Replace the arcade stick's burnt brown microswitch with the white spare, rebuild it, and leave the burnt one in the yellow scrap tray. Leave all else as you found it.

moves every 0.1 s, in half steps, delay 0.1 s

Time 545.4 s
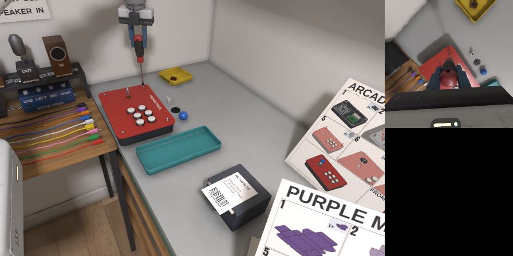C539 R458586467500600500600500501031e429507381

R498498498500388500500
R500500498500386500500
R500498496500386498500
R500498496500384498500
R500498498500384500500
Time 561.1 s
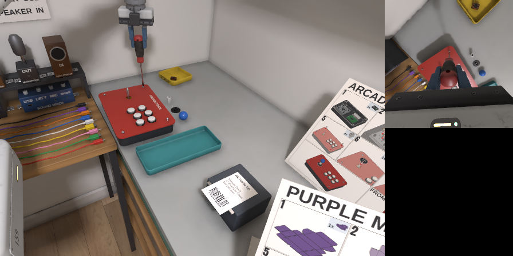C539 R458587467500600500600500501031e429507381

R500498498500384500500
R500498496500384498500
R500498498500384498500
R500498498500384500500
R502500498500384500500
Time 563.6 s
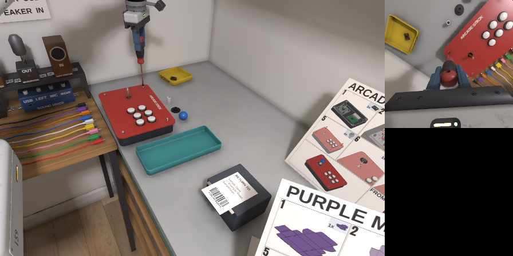C539 R458588467500600500468500405031e430508381

R500502498500610502500
R500502498500610500500
R498502498500608500500
R500502498500608502500
R500502498500608502500
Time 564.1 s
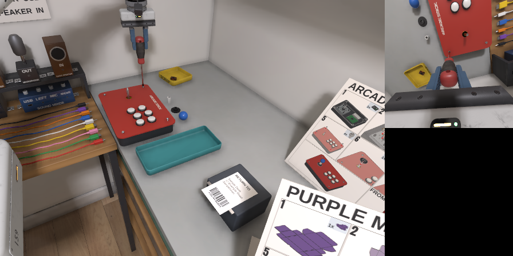C539 R458588466500600500403500477031e430507380

R498502498500608502500
R496502500500608500500
R496502500500608500500
R498502500500608502500
R500502500500608502500
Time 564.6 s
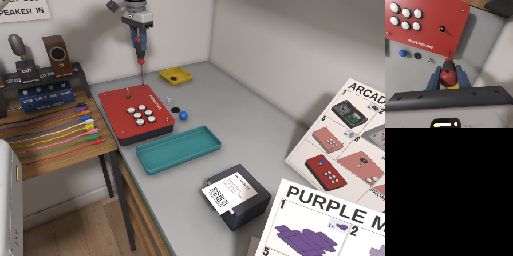C539 R458588466501600500429500570031e429507380

R498502500500608502500
R498502500500602500500
R498502500500566500500
hold
hold
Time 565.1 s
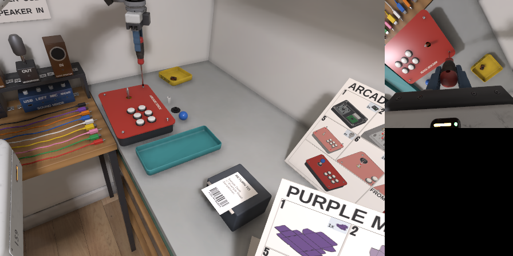C539 R458588466500600500506500600031e429507380

hold
R500502500500530500500
R500502500500556500500
R500502500500566502500
R500502500500564502500
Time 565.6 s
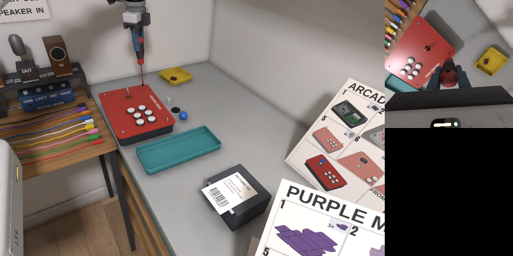C539 R457588466500600500527500596031e429507380

R500502500500542500500
R500502500500518500500
hold
hold
R500502500500502500500
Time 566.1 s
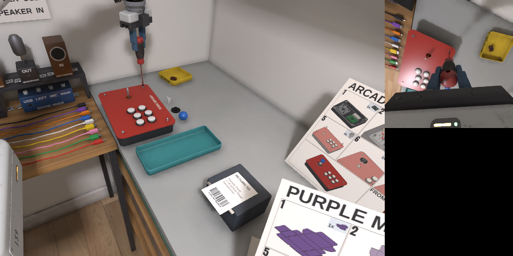C539 R457588466500600500553500585031e429507380

R500502500500498500500
hold
hold
R502474498500496500500
R503448494500490500500
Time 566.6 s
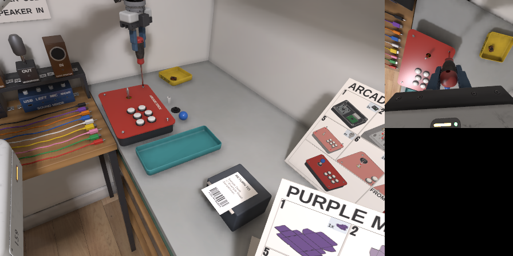C539 R457588466500600500553500585031e429507380

R506436487500476500500
R508456481500456500500
R515478476500436500500
R520488468500422500500
R521494460500408500500
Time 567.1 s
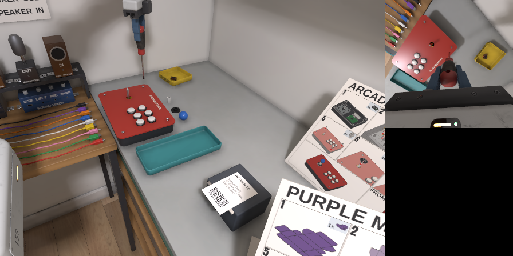C539 R460577462500600500516500599031e429500376

R523498456500398498500
R525500455498394498500
R525498455498392498500
R525498455498392500500
R523498454500392500500
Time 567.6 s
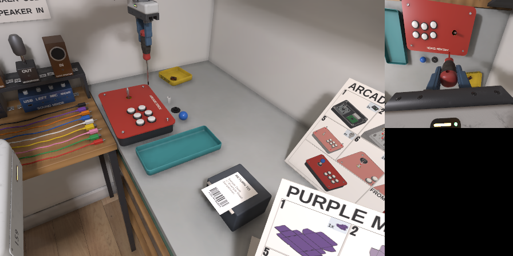C539 R467577450500600500428500569031e432491369

R523498454500392500500
R525498455498392498500
R525498455498392498500
R525500455500392500500
R525500455500392500500
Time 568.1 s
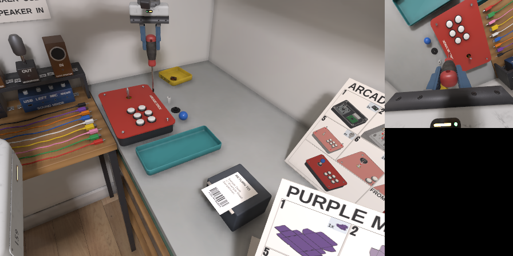C539 R473577438500600500403500476031e434484361

R525498455500394498500
R523498456500394498500
R523498454498392498500
R525500455498392498500
R525500455500392500500
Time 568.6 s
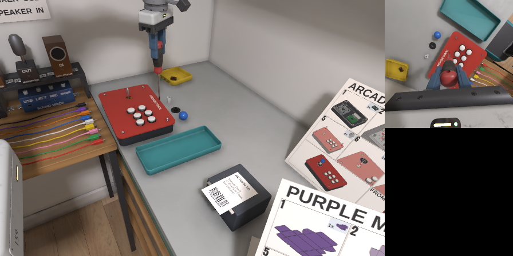C539 R480577426500600500468500405031e436479354

R523498454500392500500
R523498456500394500500
R520498464498410498500
R517500472498432498500
R508500483500460500500
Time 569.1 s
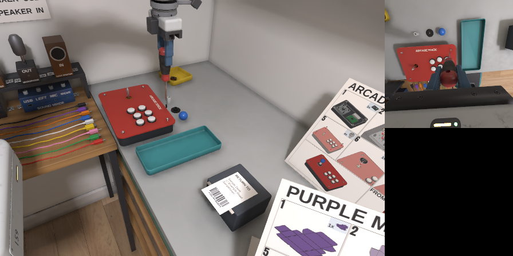C539 R486577415500600500555500417031e438475347

hold
hold
hold
R498514502
R498530502500498500500
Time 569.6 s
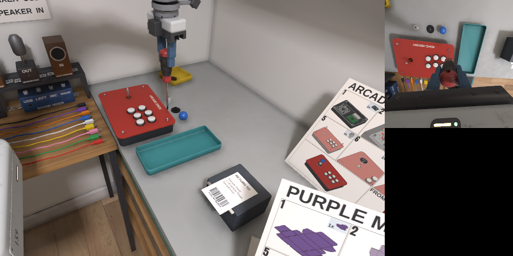C539 R487577413500600500564500423031e438475346

R498540502
R500540500
R500528500
R500516498
R498510498
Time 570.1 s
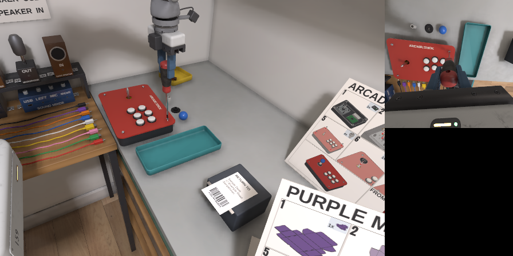C539 R487586414500600500565500424031e440478349

R500508500500508500500
R500504500500550502500
R502504500500594502500
R502504500500616502500
R502504500500620502500
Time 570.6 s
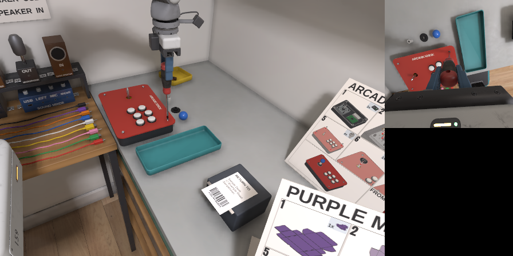C539 R487587414500600500524500403031e440478350

R502504498500620502500
R500504498500620500500
R500504498500620500500
R500504498500620502500
R500504496502622502500
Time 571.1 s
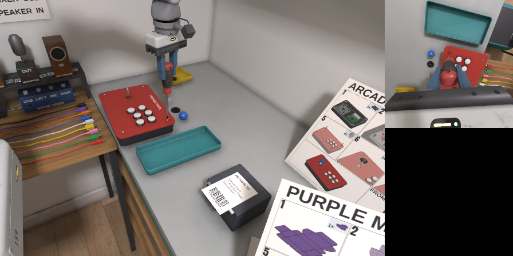C539 R487587413500600500424500435031e441478350

R500504498502622500500
R498504498500620500500
R498504500500620502500
R498504498500620502500
R498504498502620502500
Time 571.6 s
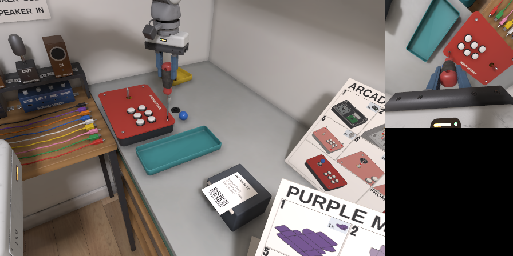C539 R487587413500600500408500540031e441478349

R498504498500620500500
R498504500500620500500
R498504500500620502500
R498504500500620502500
R498504502500622500500
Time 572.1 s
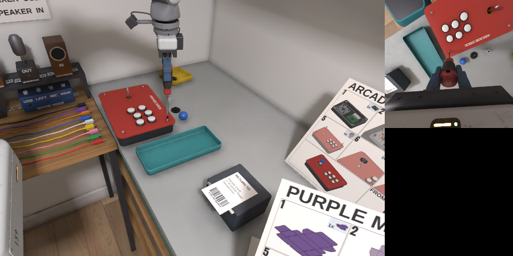C539 R487587412500600500495500600031e440478349

R498504502500622500500
R498504502500620500500
R500504502500620502500
R500504502500620502500
R500504502500620500500
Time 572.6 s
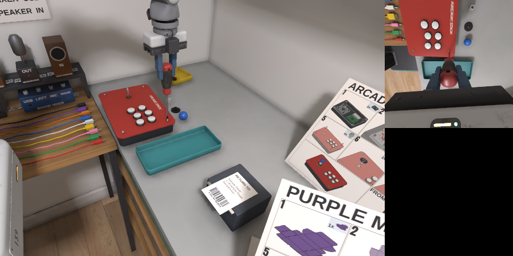C539 R486587413500600500587500549031e440478349

R500504502500620500500
R500504500500612500500
R500504500500572500500
hold
hold
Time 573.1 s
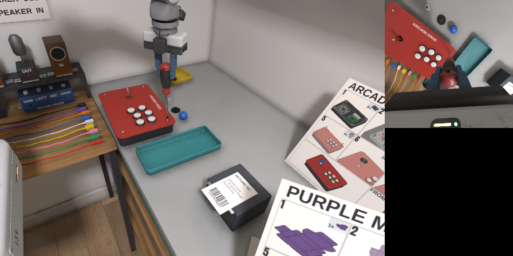C539 R486587413500600500594500465031e440478349

hold
R500496500
R500488500500494500500
R500488498500454500500
R498494496500408500500
R498498498500388500500
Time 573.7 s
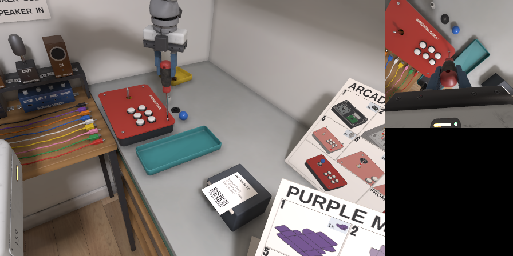C539 R486585413500600500599500488031e440478349

R500498498500386500500
R500498498500384500500
R500500498500384500500
R500500498500384498500
R502498498500384498500
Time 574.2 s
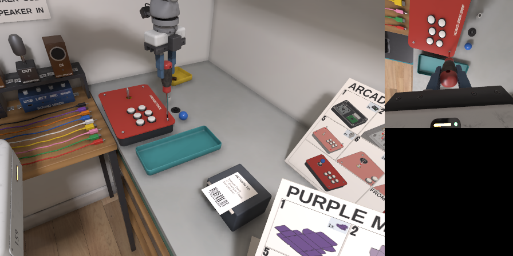C539 R486586413500600500558500582031e440477349

R502498498498384500500
R502498498498384500500
R502500500500384500500
R500500498500384498500
R502500500500384498500
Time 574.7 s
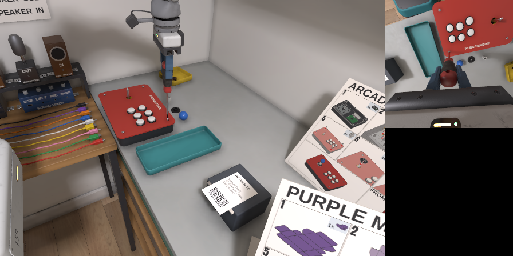C539 R487585413500600500455500589031e440477348

R502498500500384500500
R502498500498384500500
R502500500500384498500
R500500502500384498500
R500498502500384500500
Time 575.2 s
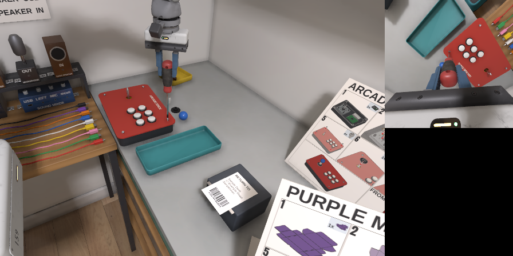C539 R487585413500600500400500502031e440477349

R500498502498384500500
R500500502500386498500
R498500502500384498500
R498500502500392500500
R500506502500432500500
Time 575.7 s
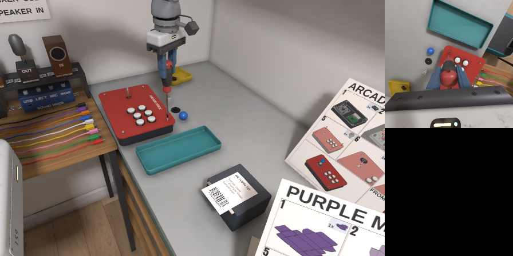C539 R487585413500600500451500413031e440478349

R500512500500484500500
R500508498500544500500
R500502498500590500500
R500502498500612500500
R500502498500616502500
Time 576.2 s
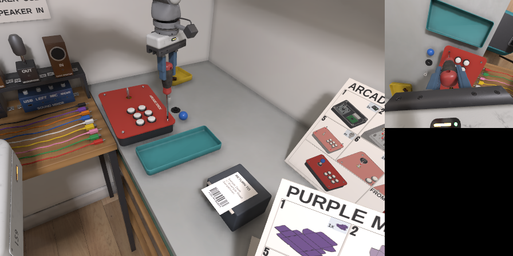C539 R487587413500600500431500428031e441478350

R500502496502616502500
R500502498502616500500
R498502498500616500500
R498502500500616502500
R498502498500616502500
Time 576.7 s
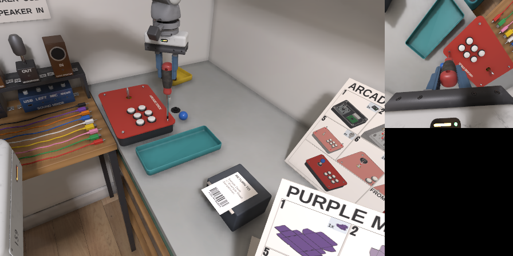C539 R487587413500600500404500527031e441478349

R498502498502616500500
R498502500500616500500
R498502500500616502500
R498502500500616502500
R498502500502616500500
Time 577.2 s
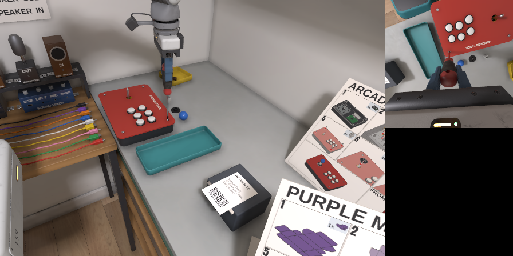C539 R487587413500600500479500598031e440478349

R498502502500616500500
R500502502500616502500
R500502502500616502500
R498502502500616500500
R498502502500616500500
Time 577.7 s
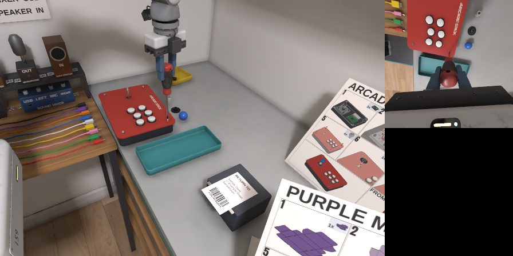C539 R486587413500600500577500564031e440478349

R500502502500616500500
R502502500502616502500
R502502500500608500500
R500502500500568500500
R500502500500524500500
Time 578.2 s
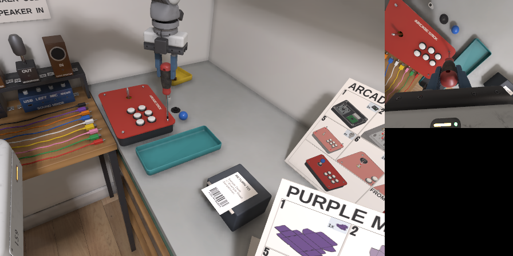C539 R486587413500600500595500469031e440478349

R500502500500504500500
hold
hold
R500494500
R500488500500490500500
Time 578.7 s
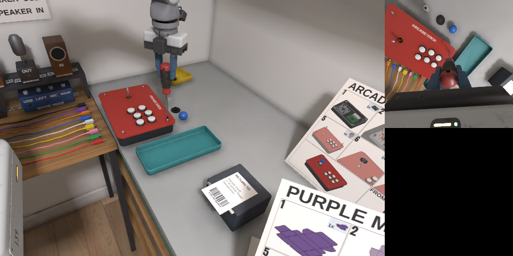C539 R486587413500600500593500464031e440478350

R498488500500450500500
R498494498500408500500
R498498498500388500500
R500500498500386500500
R500498496500386498500
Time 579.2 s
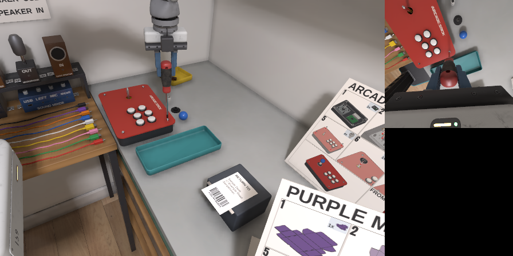C539 R486586413500600500595500530031e440477349

R500498496500384498500
R500498498500384500500
R502500498498384500500
R502500498498384500500
R500498498500384500500
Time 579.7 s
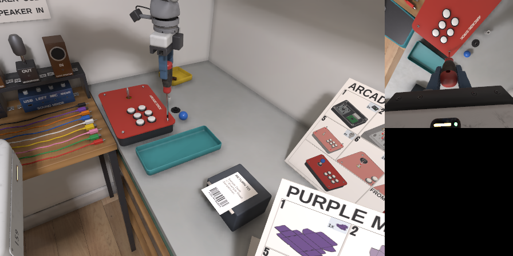C539 R487586413500600500518500598031e440477349

R502498500500384500500
R502500500500384498500
R502500500500384498500
R502498500500384500500
R502498500500384500500
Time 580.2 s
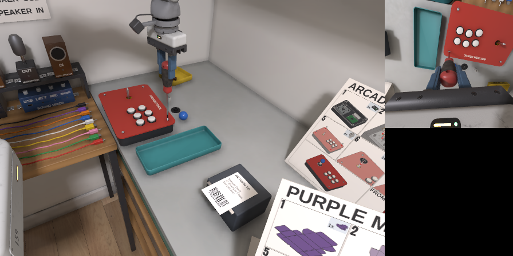C539 R487586413500600500422500562031e440477348

R502500502500384498500
R500500502500384498500
R500498502498384498500
R500500502498384500500
R500500502500384500500
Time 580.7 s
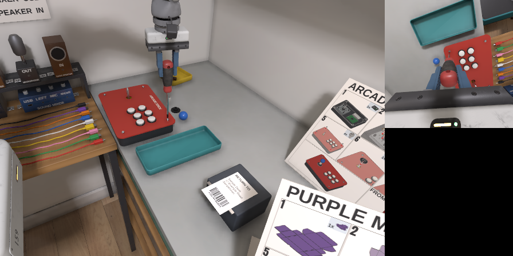C539 R487585413500600500408500460031e440478349

R500500502500384500500
R498498500500392498500
R498506502500432498500
R500512500500484500500
R500510498500544502500
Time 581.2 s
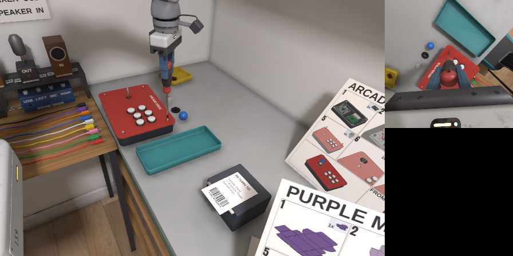C539 R487587414500600500468500405031e440478349

R502502498502590500500
R500502496502612500500
R500502498500616500500
R500502498500616502500
R500502498500616502500
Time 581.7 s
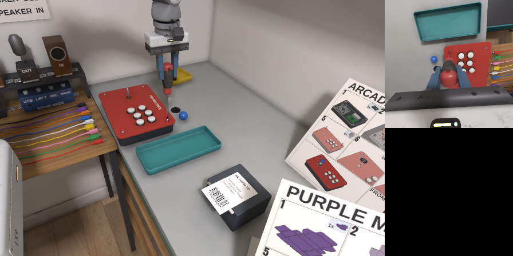C539 R487587413500600500407500464031e441478349

R498502498500616500500
R498502498500616500500
R498502498500616500500
R498502498500616502500
R498502500500616500500
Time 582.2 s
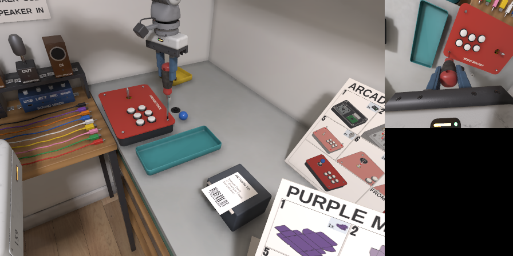C539 R487587413500600500424500565031e441478349

R498502500500616500500
R498502500500616500500
R498502500502616502500
R498502502500616500500
R498502502500616500500
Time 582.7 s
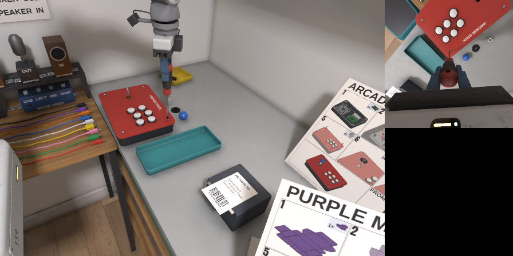C539 R486587413500600500522500597031e440478349

R500502502500616502500
R500502502502616502500
R500502502500616500500
R500502502500616500500
R502502502500616500500
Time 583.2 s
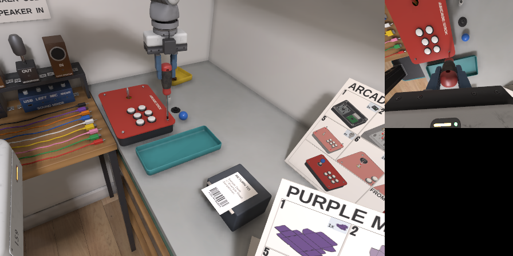C539 R486587413500600500597500526031e440478349

R502502500502608500500
R500502500500568500500
R500502500500526500500
hold
hold
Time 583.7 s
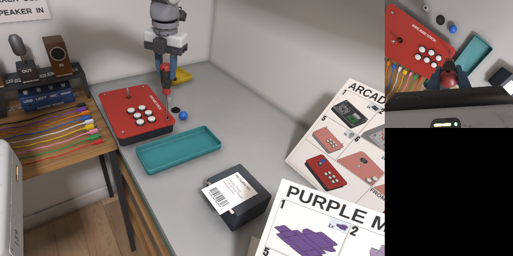C539 R486587413500600500593500463031e440478350

R500494500
R500488500500490500500
R498488500500450500500
R498494498500408500500
R498498498500388500500
R500500498500384500500
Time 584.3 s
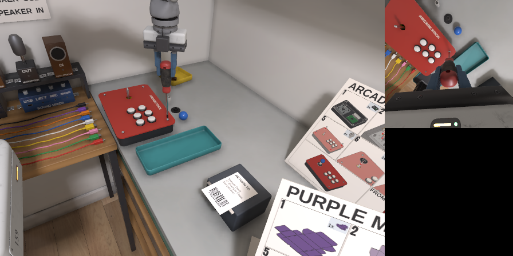C539 R486586413500600500600500498031e440478349

R500500496500384498500
R500498496500384498500
R500498498500384500500
R500498498498384500500
R502500498498384500500
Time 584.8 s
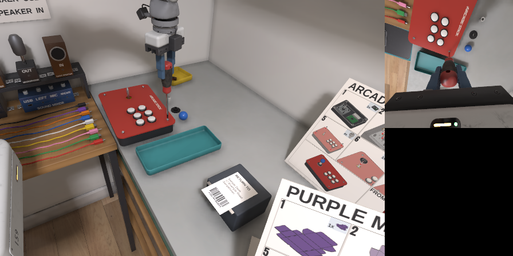C539 R486586413500600500558500582031e440477348

R502498500500384500500
R502498500500386500500
R502500498500384498500
R502500500500384498500
R502498500500384500500
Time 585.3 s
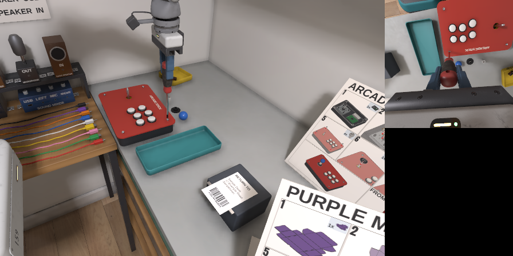C539 R487586413500600500446500584031e440477349

R502498500500384500500
R500500500500384498500
R500500502500384498500
R500498502498384498500
R500500502498384500500
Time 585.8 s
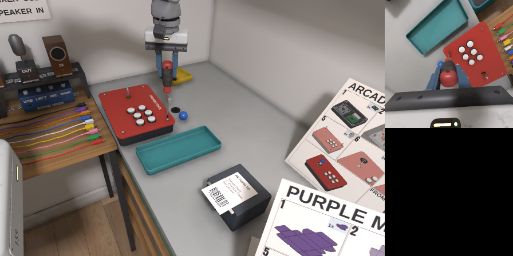C539 R487586413500600500400500491031e440478349

R500500502500384500500
R500500502500384500500
R498500502500392498500
R498506502500432498500
R500510500500484500500
